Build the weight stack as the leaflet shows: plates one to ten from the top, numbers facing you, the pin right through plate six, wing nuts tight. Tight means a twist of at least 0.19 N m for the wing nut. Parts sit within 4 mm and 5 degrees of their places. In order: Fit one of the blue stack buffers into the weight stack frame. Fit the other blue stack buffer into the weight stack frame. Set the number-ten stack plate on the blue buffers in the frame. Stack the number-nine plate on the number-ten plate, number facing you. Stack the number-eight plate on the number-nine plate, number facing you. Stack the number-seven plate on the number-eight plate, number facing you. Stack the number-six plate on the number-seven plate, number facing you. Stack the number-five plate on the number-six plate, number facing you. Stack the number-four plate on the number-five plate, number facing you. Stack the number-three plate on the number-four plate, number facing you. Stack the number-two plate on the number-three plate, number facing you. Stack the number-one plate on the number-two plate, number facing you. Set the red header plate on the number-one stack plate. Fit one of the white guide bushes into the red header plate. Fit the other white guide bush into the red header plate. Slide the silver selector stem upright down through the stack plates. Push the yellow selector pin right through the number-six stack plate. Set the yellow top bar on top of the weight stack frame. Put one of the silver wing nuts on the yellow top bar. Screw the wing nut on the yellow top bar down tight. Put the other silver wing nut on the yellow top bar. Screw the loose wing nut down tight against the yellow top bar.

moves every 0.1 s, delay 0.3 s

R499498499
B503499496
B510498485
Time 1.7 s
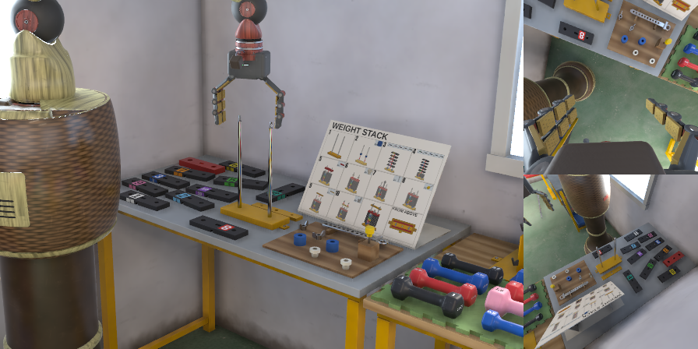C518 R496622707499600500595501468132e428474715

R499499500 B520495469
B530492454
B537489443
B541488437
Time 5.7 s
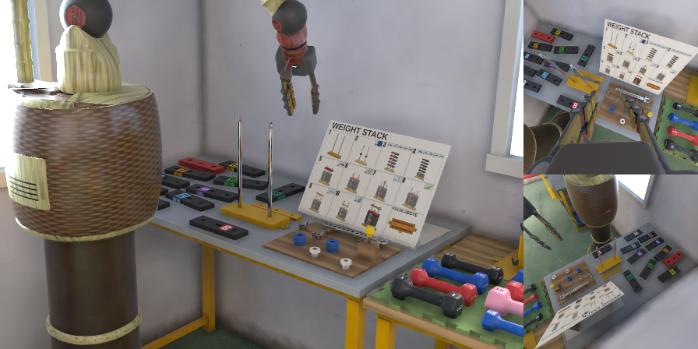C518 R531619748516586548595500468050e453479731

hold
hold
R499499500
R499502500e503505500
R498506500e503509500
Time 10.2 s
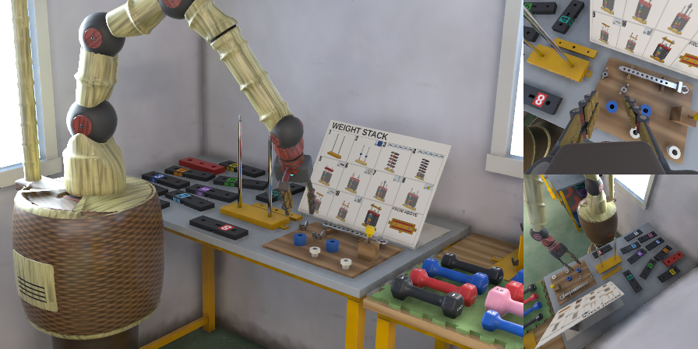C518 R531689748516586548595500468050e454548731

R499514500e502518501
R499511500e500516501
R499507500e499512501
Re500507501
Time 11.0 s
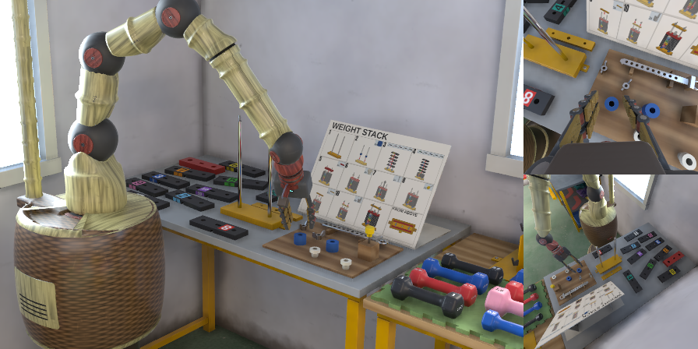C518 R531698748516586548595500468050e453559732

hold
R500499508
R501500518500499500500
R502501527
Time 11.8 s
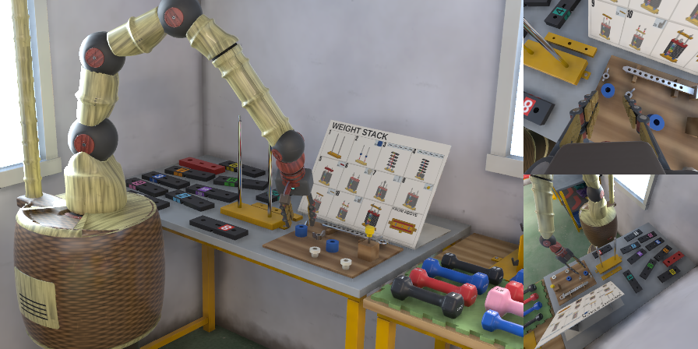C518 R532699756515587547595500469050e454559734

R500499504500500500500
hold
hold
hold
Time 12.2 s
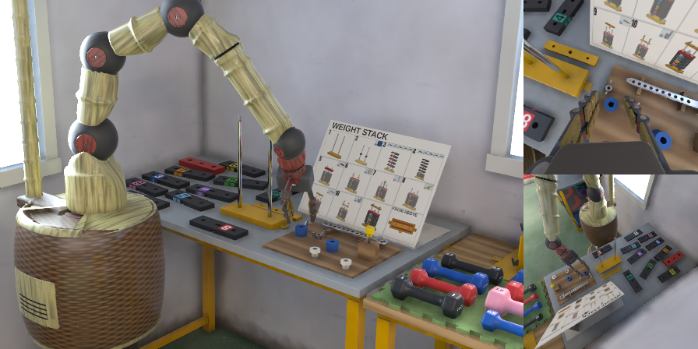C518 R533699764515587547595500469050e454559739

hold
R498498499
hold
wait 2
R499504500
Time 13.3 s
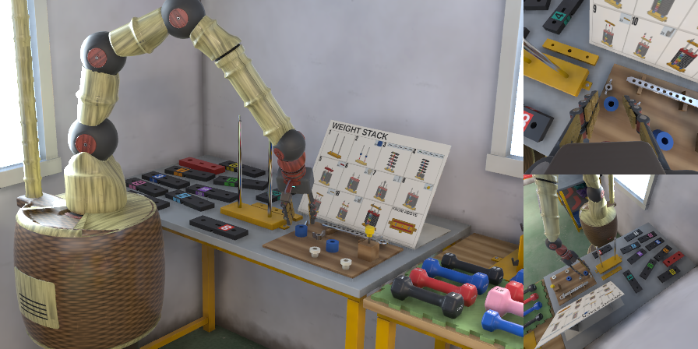C518 R533701763515587547595500469050e456561738

R499506500
hold
hold
hold
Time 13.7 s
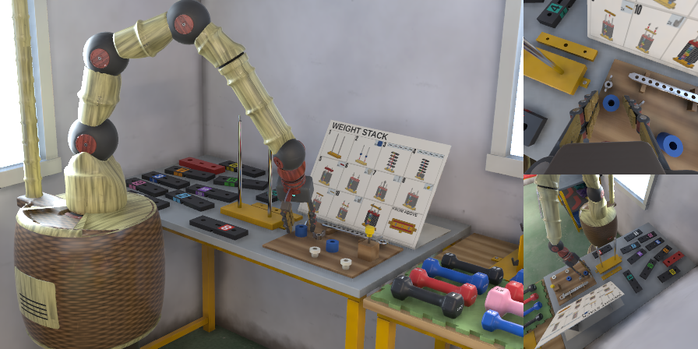C518 R533707763515587547595500469050e459564738

R498498499500500500460
R498498499500500500460
R499498500500500500460
hold
R499499500500500500460
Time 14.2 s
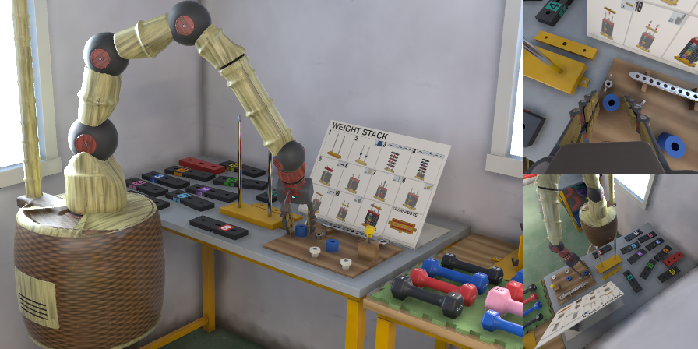C518 R533708763515587547595500469050e459564738

R499499500500500500460
R499498500500500500466
hold
hold
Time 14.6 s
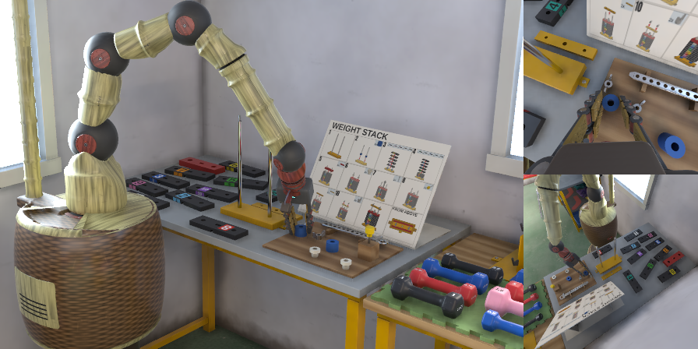C518 R533708763515587547595500469033e459564738

hold
R498492500
R498482500
R497468501500499499500
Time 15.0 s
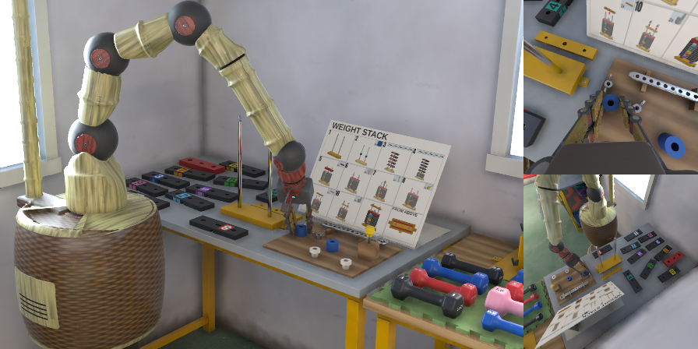C518 R533708763515587547595501469032e459564738

R495456505500498499500
R492446510500496500500
R490438514500494501500
R488433515500494501500
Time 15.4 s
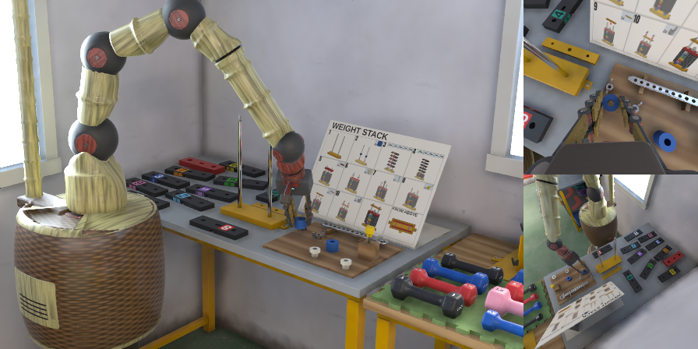C518 R532700764516587547595500470032e455561739

R488431515500494501500
R487432515501494501500
R488431515501495500500
R488431514501496500500
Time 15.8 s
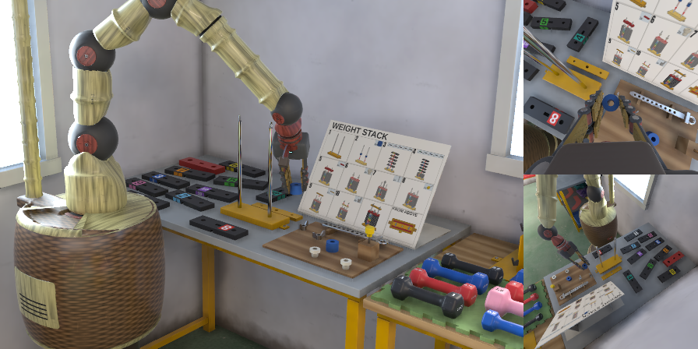C518 R528675769512587548597500476032e442549742

R488430514500497500500
R485434517500497501500
R480439525500496501500
R476453531501495501500
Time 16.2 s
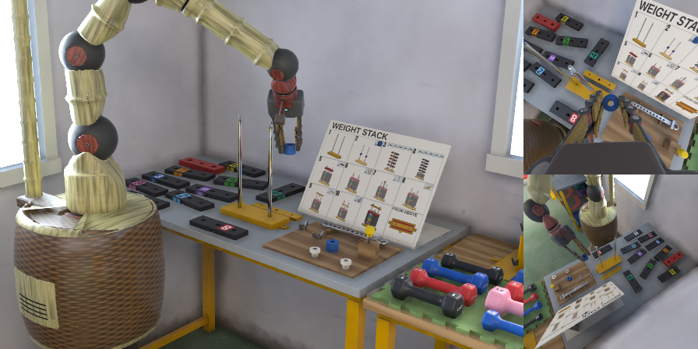C518 R524648775509587549598500482032e426540744

R475469534501495500500
R480490528
R488506517501498500500
R495512506
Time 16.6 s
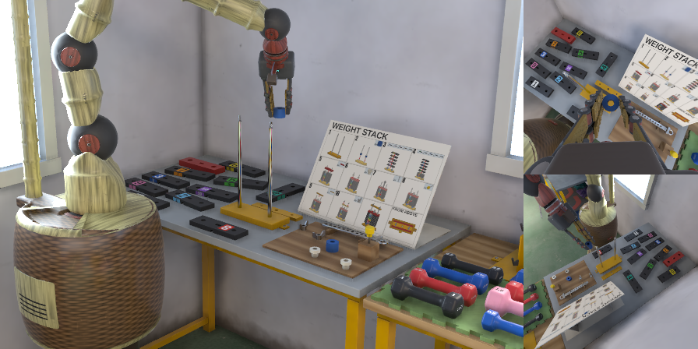C518 R516627785507587549599500487032e413535746

R499507501
hold
hold
hold
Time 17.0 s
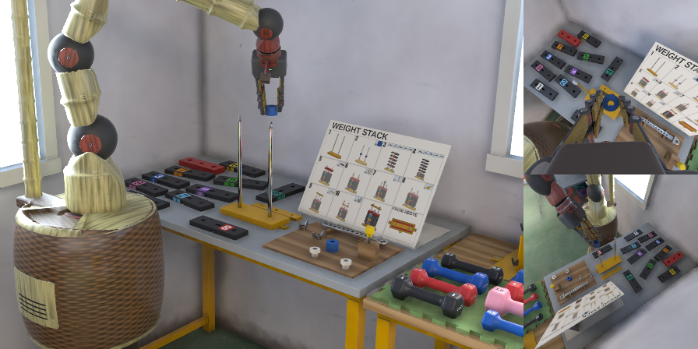C518 R512629792505587550599500489032e410535747

R497502497
R496506495
R496510496
R498511498
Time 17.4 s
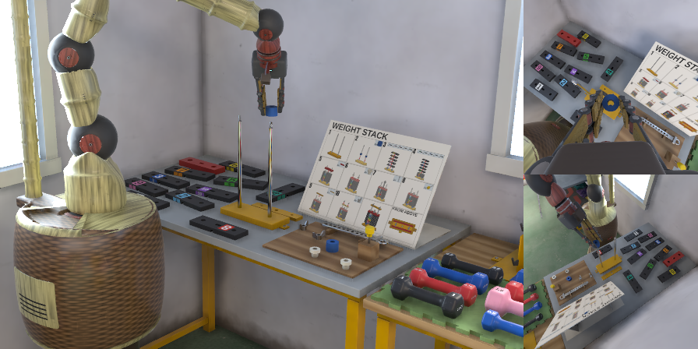C518 R512629792505587550599500489032e410535747

R499513499
R499514500
R498515500
R498519500
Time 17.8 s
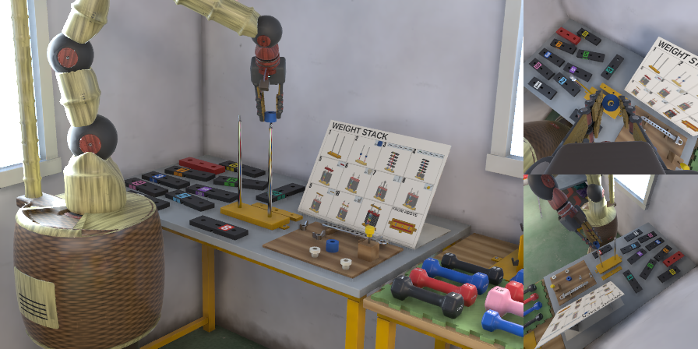C518 R511633791505587550599500489032e410535747

R499530499
R499542499
R499550500
R499553500
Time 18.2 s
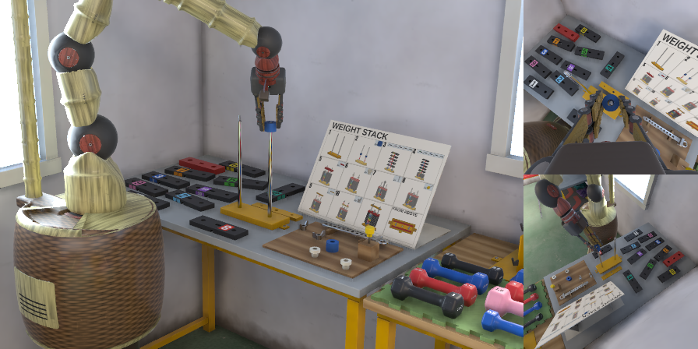C518 R511641791505587550599500489032e413536747

R498553499
R498554499
R499554499
R499554500
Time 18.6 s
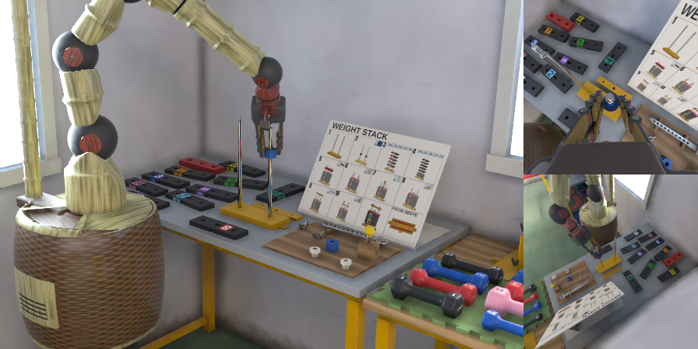C518 R511662791505587550599500490032e422540748

R499554500
R498552500
R498545499
R499535499
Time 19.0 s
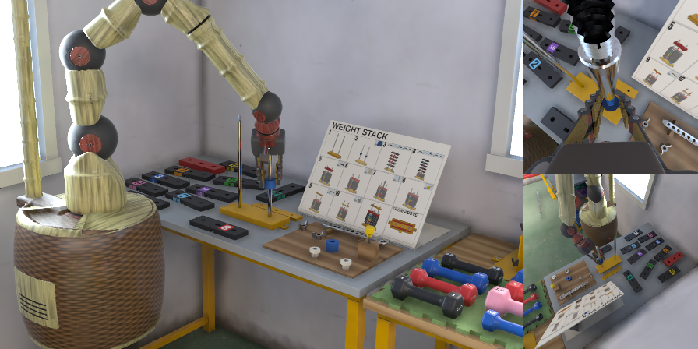C518 R511685791505587550599501490032e435548749

R499523499
R499513500
R499505500
hold
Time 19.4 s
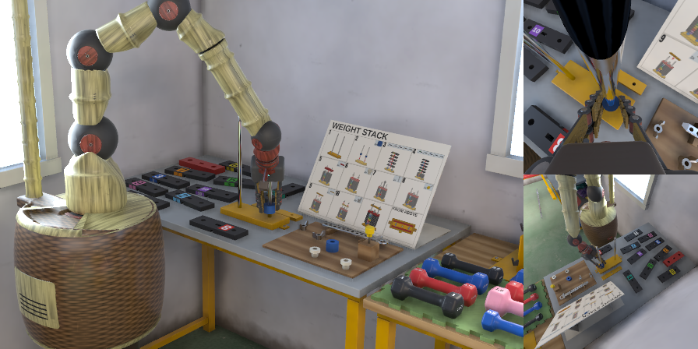C518 R511703791505587550599500490032e445557750

hold
R499500500500500500518
hold
hold
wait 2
